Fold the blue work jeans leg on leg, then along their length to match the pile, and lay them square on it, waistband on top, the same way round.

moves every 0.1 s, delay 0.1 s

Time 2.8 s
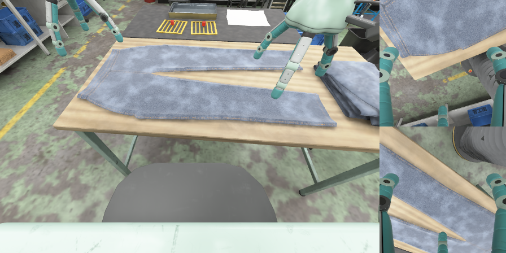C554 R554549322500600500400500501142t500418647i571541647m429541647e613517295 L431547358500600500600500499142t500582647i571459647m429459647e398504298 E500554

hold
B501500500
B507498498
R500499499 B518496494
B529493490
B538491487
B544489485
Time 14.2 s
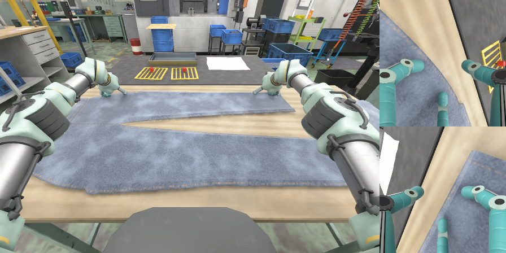C540 R598590430510566574491575434068t500458646i536521647m464521647e584553315 L405591428486568572486427567068t500542646i536479646m464479646e412553315 E500540

L500499497
R499499495 L500500497
R499501495 L500501497
R499502496 L501502497
hold
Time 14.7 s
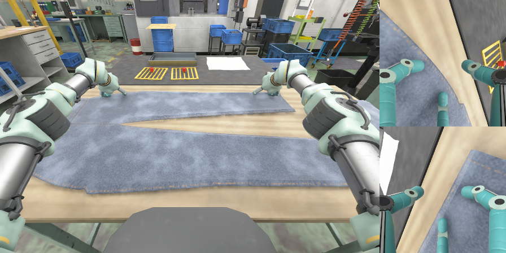C540 R598591429510566574491575434068t500458646i536521647m464521647e585553315 L405591428486568572486427567068t500542646i536479646m464479646e412554315 E500540

hold
hold
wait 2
R499500495 L500500497
R499501495 L500501497
hold
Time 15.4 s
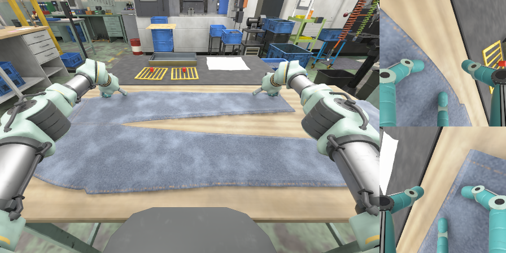C540 R598592429510566574491575434068t500458646i536521647m464521647e585554315 L405592428486568572486427567068t500542646i536479646m464479646e413554315 E500540

Li500500501
R499500496 Li500499501m500500501
Lm500499501
hold
Ri500502500m499502500
hold
R499501496 L501501497
R499502496i500503500m499503500 L501502497i500498500
hold
